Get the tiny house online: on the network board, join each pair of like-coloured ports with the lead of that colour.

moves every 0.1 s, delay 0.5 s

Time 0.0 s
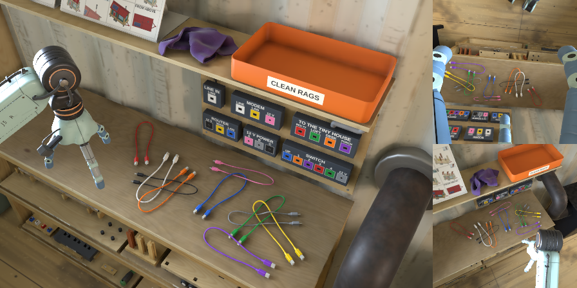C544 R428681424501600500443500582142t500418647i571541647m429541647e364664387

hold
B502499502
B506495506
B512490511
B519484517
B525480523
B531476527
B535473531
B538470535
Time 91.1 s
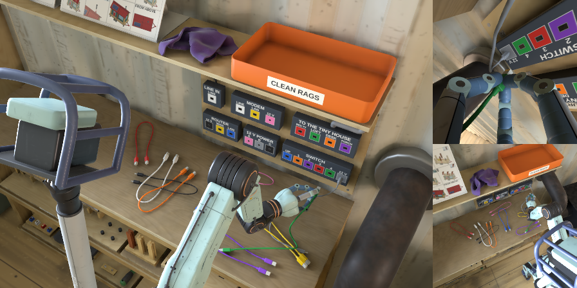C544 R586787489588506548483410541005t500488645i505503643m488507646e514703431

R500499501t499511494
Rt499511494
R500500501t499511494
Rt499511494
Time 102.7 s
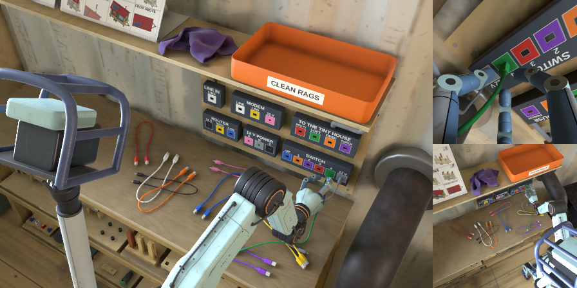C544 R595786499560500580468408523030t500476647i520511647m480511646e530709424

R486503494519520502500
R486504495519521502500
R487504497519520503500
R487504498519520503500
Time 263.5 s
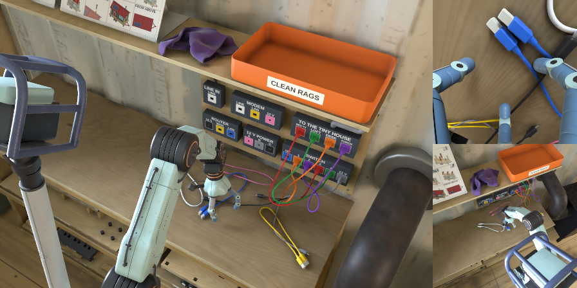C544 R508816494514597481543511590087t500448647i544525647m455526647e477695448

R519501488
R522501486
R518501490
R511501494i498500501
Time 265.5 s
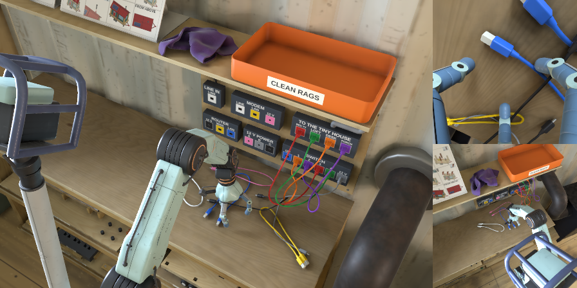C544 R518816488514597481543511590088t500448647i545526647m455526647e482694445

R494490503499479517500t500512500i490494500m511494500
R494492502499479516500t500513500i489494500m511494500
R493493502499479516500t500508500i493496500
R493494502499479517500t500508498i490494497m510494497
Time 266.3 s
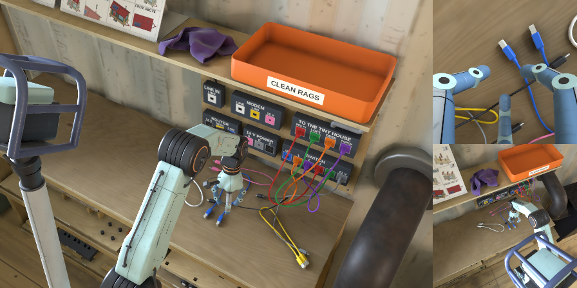C544 R513804490492598480499520598044t500471647i526515647m473515647e484692442

R491498502499479517500t500493503i507504504m493504504
R491499502499479516500
R491500502499479516500t500493503
R490501502499479516500
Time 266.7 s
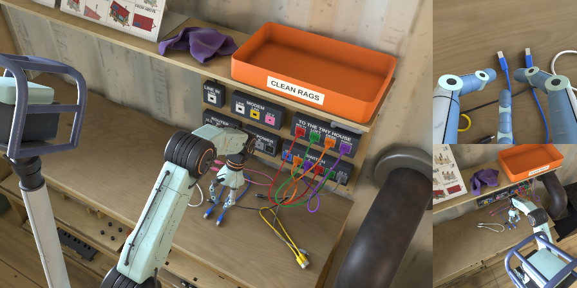C544 R510801490476593473463518591026t500479646i518511646m481511646e487697445

R489502501499479517500
R488503501498479517500
R488504500498479516500
R488507499499479516500
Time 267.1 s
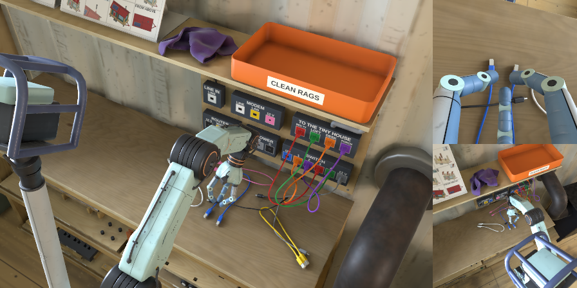C544 R505800491465585461433506574022t500479646i516509645m484509645e490705450

R487510497499481515500
R487516494499487510500
R489518493500494505500
R494512495500498502500
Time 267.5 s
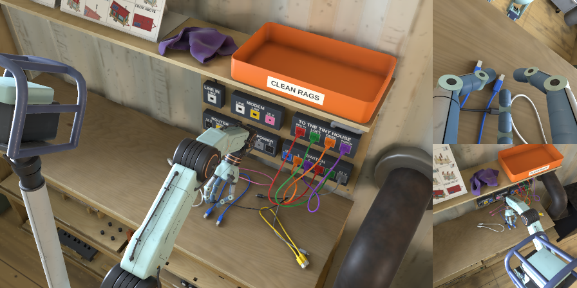C544 R500801491460574447413488549028t500477646i519511646m481511647e490715456

hold
hold
R500500500
R500501500501500499500
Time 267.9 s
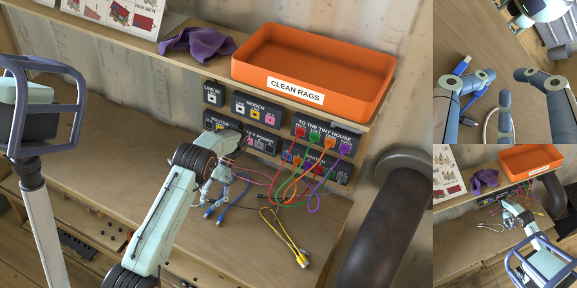C544 R495805490462565435408470525028t500477646i519511646m481511647e487723461

R502507505504498497500
R503514510507497495500
R505519512506498496500
R507518510
R506515506
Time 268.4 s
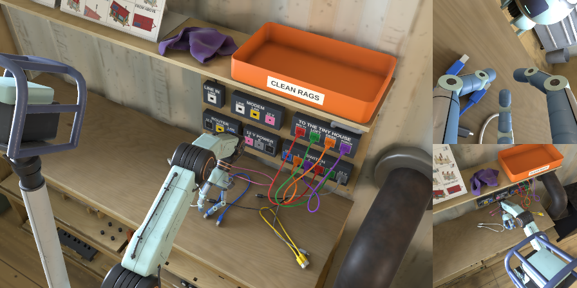C544 R493808488462564434408468523028t500477646i519511646m481511647e487723462

R503510503
R501505501
R500503500
hold
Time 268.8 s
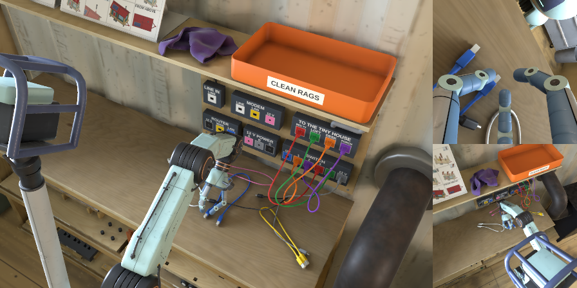C544 R495813492467571438406472518028t500477646i519511646m481511647e486724463

Rm497498501
Rt500504501i495497500m502495501
R499501500t500510501i490494500m508493501
R498500500t500511501
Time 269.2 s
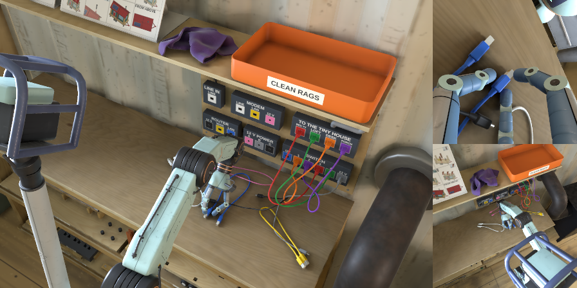C544 R497818494467571438406472518027t500478646i519511646m483512646e487729464

R498500500t500503499i495497498m504496498
R499500500t500506496i492495495m508494494
R500501500t500504496i495497496m507494495
R500502500t500504498i497499499m505496497
Rt500505498i497499499m505495497
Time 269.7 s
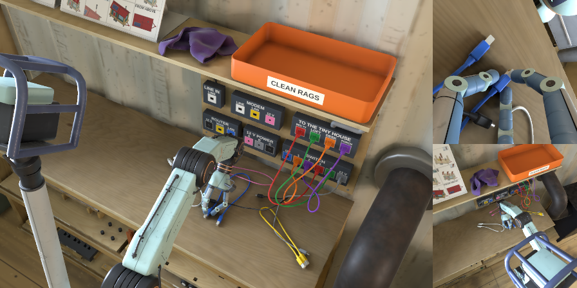C544 R496818494467571438406472518015t500484647i513508647m487509647e487729464

R500500500i496498498m507495496
R500498500
R500496500m507494496
R500496500
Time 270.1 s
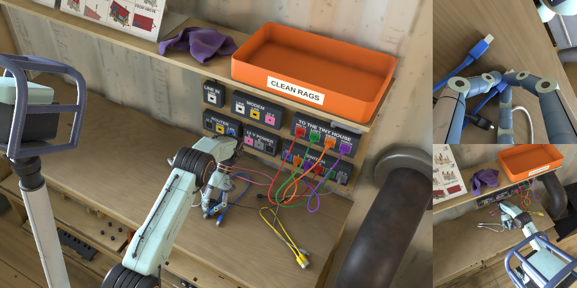C544 R496818494467571438406472518009t500486646i509505645m489508646e487729464

hold
hold
hold
Rt500507497i495497497m508493495
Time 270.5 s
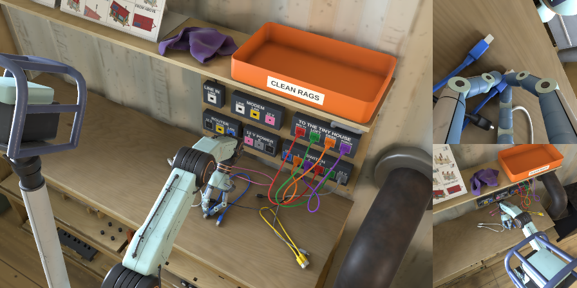C544 R496818494467571438406472518008t500486646i509505645m489508646e487729464

Ri494497497
hold
hold
hold
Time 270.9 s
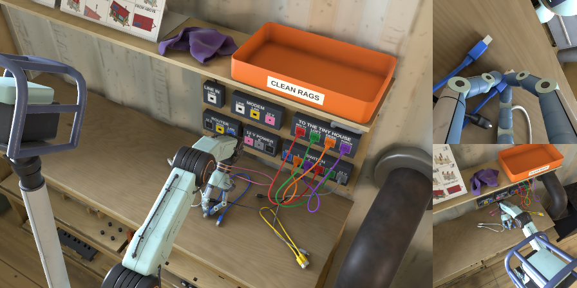C544 R496817494467571438406472518008t500486646i509505645m489507646e487729464

R503492501t500507496i494496496
R504482501m509492494
R496473502501500499500t500508496
R483468502504500499500i492496495m511493494
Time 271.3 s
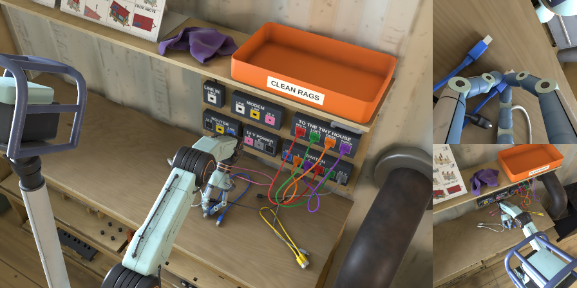C544 R496817494467571438406472518008t500486646i508505645m489507646e487729464

R466469503507499500500
R455471501509498500500
R463466497511501499500
R478459493513506498500t500509496i491495495m512492493
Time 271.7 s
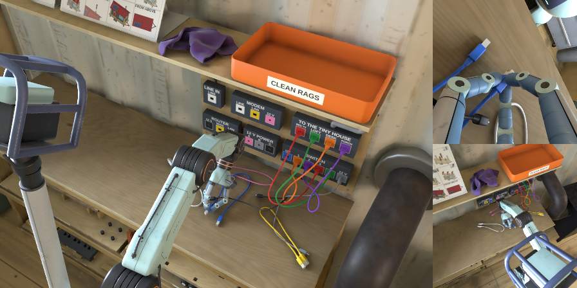C544 R497812494467572438406472518008t500486646i508505645m489507646e487727463

R487455492515509497500t500511495i489494493m514491492
R491454492516510497500t500512494i488493492m515490490
R493454493517510497500t500510496i490494494m513492493
R494455493518511496500t500507496i493495495m510493494
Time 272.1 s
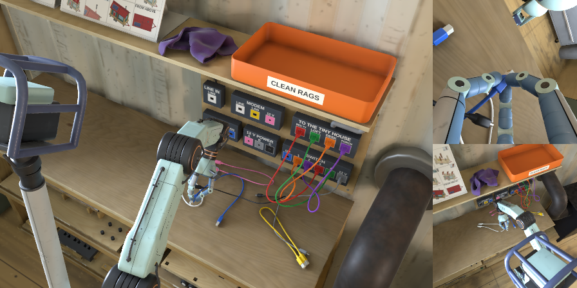C544 R482799495469579446405471513008t500487646i508505645m489507646e479709458

R496456494519512496500
R497455495520512496500t500508496
R497455495520513496500
R498456495521514495500i492495495m511493493
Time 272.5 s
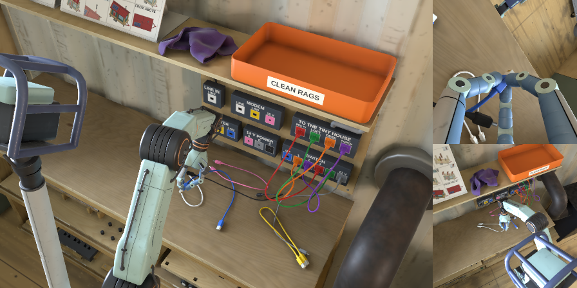C544 R476780492467590471406472519007t500487646i508505645m490507646e472686441

R500457496521514495500t500510495i490495494m513492492
R502459498521513496500t500511494i489494493m514491491
R503460499521513497500t500512494i488493492m515491491
R504461499521514497500
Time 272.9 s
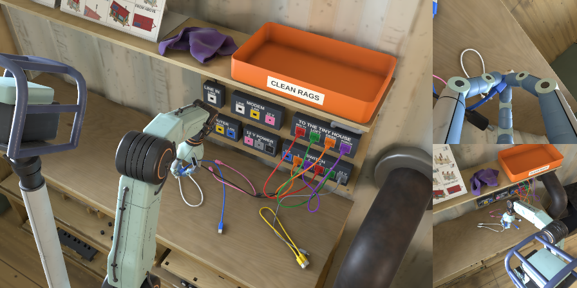C544 R474760491471596504408471527008t500486646i508505644m489507646e465670416

R505460498521514497500
R505459498521514498500
R507459499521514498500t500507497i493495496m510493494
R508459500521514499500
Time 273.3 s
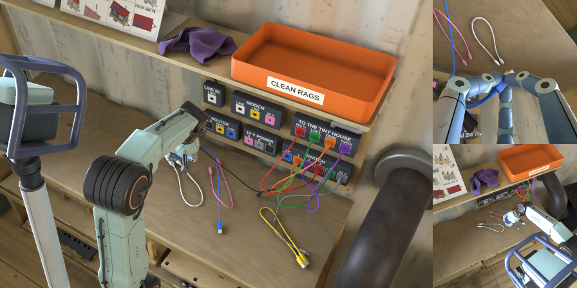C544 R475741490482590540413466536007t500487645i508505644m490507646e455663391

R510459500521514500500
R513460500521515500500t500509496i492495495m510492494
R520465499519517501500t500510495i490494494m512491493
R526473497517518503500t500511495i489493493m514490492
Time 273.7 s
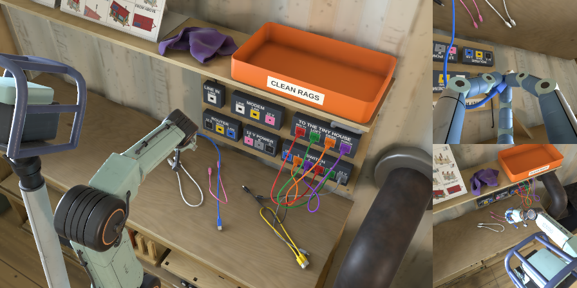C544 R477723490496573569420457541007t500487645i508505644m490507646e447663371

R531494494513519504500t500512494i488493492m515490491
R535513491509520505500
R532520491505517504500
R519514496503510503500
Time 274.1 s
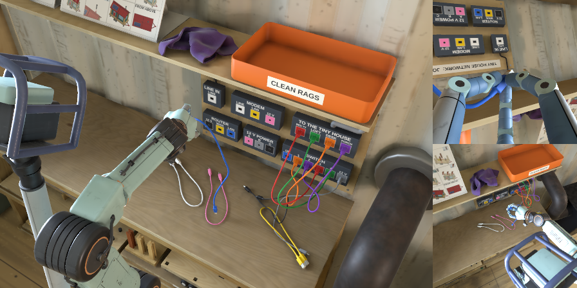C544 R483705491514548587429443542007t500487646i508505645m490507646e441666358

R508507499
Rt500509496i491495494m511492493
Rt500508496i493496495m510493494
hold
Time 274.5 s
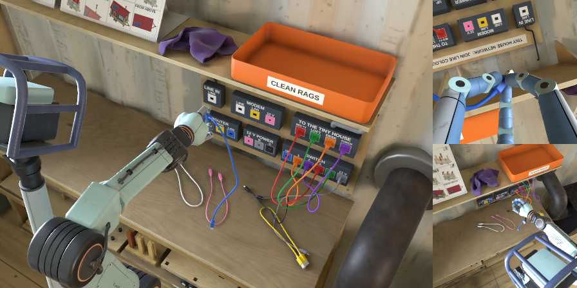C544 R497703488535534587446431549007t500487646i508505645m490507646e439667356

hold
hold
hold
hold
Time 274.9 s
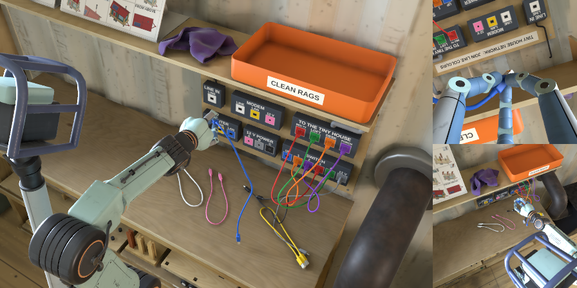C544 R500706487540533586451429550007t500487646i508505645m490507646e439666357

hold
hold
hold
hold
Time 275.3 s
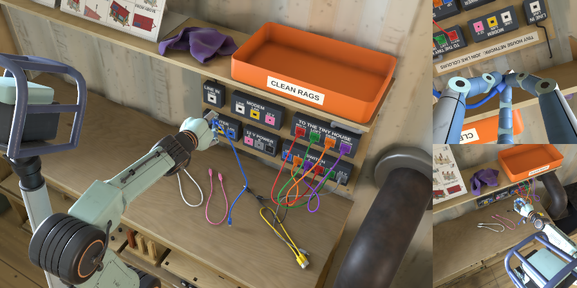C544 R500706487540533586451429550007t500487646i508505645m490507646e439666357

hold
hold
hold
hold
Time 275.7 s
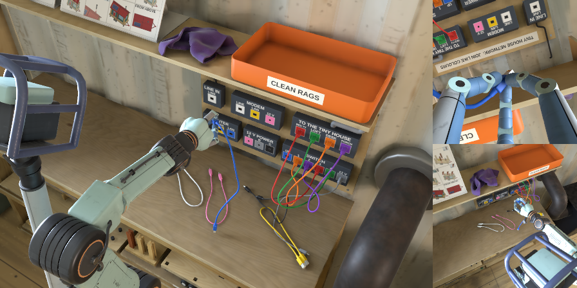C544 R500706487540533586451429550007t500487646i508505645m490507646e439666357

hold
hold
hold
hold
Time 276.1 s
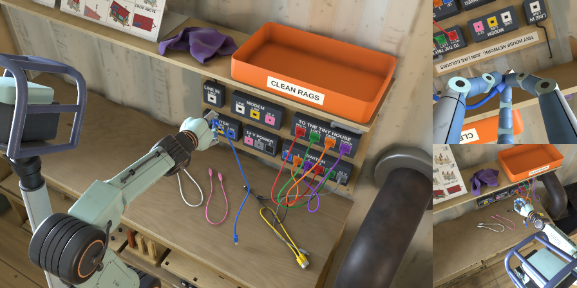C544 R500706487540533586451429550007t500487646i508505645m490507646e439666357

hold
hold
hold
Rm509492494
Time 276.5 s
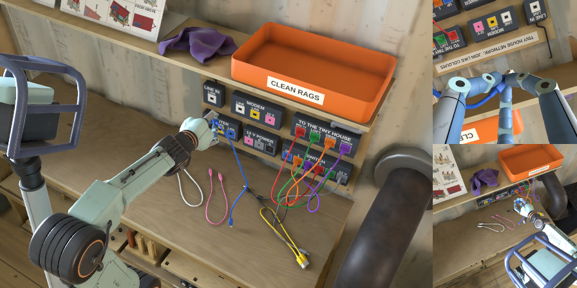C544 R500706487540533586451429550007t500487646i508505645m490507646e439666357

hold
hold
hold
hold
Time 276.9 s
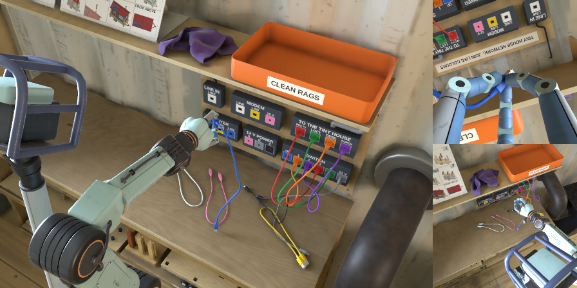C544 R500706487540533586451429550007t500487646i508505645m490507646e439666357

hold
hold
hold
hold
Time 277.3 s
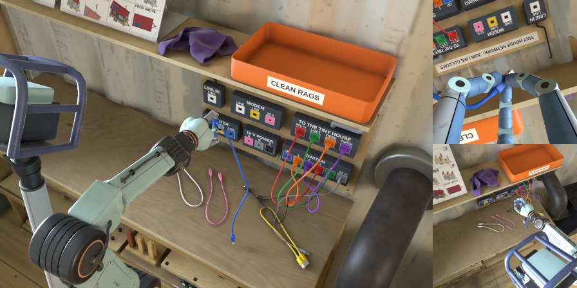C544 R500706487540533586451429550007t500487646i508505645m489507646e439666357

hold
hold
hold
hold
